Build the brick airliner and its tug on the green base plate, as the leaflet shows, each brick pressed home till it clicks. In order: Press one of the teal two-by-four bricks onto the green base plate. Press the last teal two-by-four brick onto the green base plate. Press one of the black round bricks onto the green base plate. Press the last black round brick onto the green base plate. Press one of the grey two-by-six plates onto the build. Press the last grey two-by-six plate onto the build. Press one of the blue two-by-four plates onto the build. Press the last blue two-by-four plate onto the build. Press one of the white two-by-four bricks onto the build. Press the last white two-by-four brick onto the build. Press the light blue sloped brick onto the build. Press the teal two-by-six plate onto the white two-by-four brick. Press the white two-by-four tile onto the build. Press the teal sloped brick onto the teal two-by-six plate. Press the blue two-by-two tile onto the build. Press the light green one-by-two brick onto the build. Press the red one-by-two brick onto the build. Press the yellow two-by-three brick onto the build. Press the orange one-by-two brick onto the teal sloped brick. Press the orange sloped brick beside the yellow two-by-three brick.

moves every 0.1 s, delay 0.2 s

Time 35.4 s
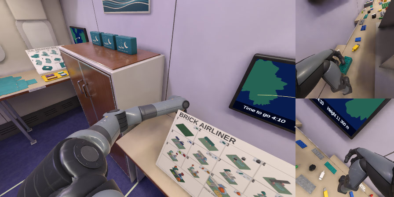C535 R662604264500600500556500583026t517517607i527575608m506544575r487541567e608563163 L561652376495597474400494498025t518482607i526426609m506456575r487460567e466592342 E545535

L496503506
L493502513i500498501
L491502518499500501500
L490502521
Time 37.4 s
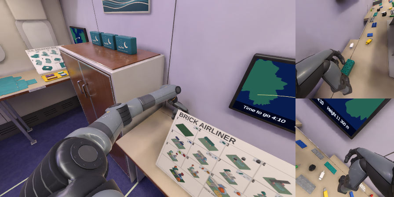C535 R662604264500600500556500583026t517517607i527575608m506544575r487541567e607563163 L551645396497597474401493486025t518482607i527425609m506456575r487460567e469586344 E545535

L499494499500470499500t500501500
L499494499501470499500
L499494499501471500500
L499494499500474500500
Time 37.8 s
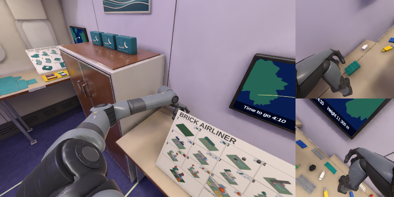C535 R662604264500600500556500583026t517517607i527575608m506544575r487541567e608563163 L551641396508597477417494445030t517485608i527422609m506456575r487460567e454586343 E545535

L499495500500480499500
L499497501500487499500
L500498501500494500500
hold
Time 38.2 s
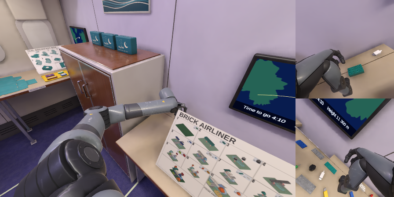C535 R662604264500600500556500583026t517517607i527575608m506544575r487541567e608563163 L551639396516597482440495420030t517485608i527422609m506456575r487460567e449588341 E545535

hold
hold
hold
L507503497t500497500i500503500
L514507495t500498500i500502500m500501500
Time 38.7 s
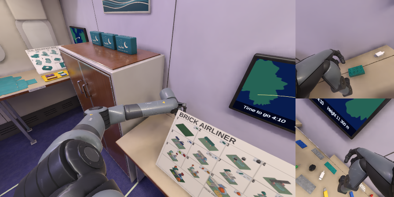C535 R662604264500600500556500583026t517517607i527575608m506544575r487541567e608563163 L551639396517597482443495418030t517485608i527422609m506456575r487460567e449588341 E545535

L517516496t501494499i500506498m500501498r500500498
L515524497500501500500t500500499i500501500m500501500r500501500
L508526498t500496499i500504499m500500499r500500499
L502522499t500499500i500502501m500500501r500500501
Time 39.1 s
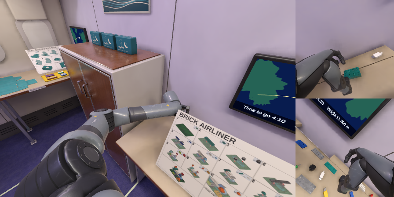C535 R662604264500600500556500583026t517517607i527575608m506544575r487541567e608563163 L556644395516597482443494418024t517482608i527426608m506456574r487459566e453591341 E545535

L499516500t500497500i500505500
L499510500t500497501i500504501
L500505500t500497500i500505500
Lt500497500i500505500
